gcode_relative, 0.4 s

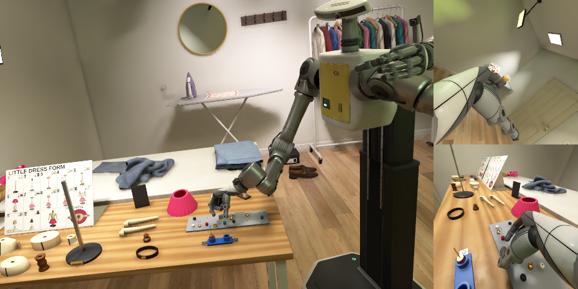R 644 0 794, 42 27 -87, 58 -81 3, 8, tips 17 33 122, 18 69 124, 7 47 80, -11 44 71. L 329 530 1380, 97 -19 -11, -20 -98 -9, 104, tips 9 10 133, 25 -112 135, 6 -113 135, -11 -113 131. Base. Camera 800 1211 1481, -15 -94 -30, -97 20 -13

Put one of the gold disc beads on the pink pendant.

T1 G91 G1 X-0.6 Y-13.7 Z-5.7 A-1.3 B1.8 C-0.6 S8.1
